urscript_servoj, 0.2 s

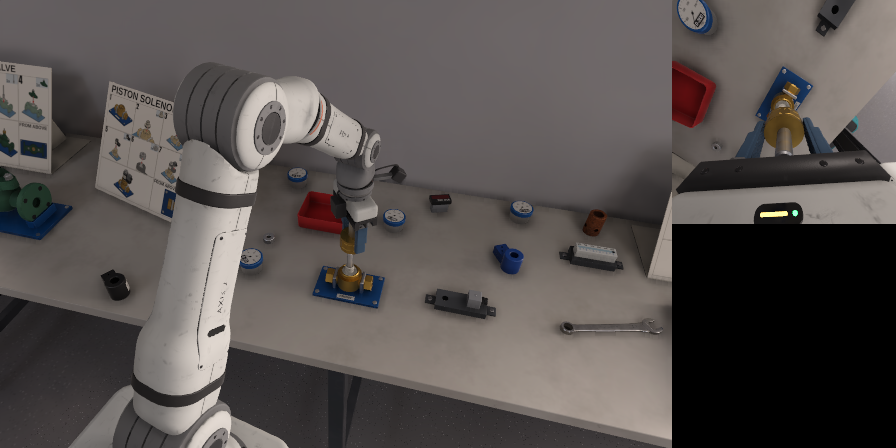R joints 4 24 106 0 50 -140, 567 -37 160, 1 0 -100, -69 -72 0, 53. Torso joints 537. Base. Camera -113 -298 849, 68 30 -67, 41 -91 1
servoj([0.0728, 0.4200, 1.8476, -0.0007, 0.8652, -2.4508])
rq_move(132)
set_torso([0.537])
set_base([0.000, 0.000, 0.0000])

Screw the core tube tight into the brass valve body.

servoj([0.0595, 0.4241, 1.8455, 0.0014, 0.8634, -2.4520])
rq_move(155)
set_base([0.000, 0.000, -0.0001])
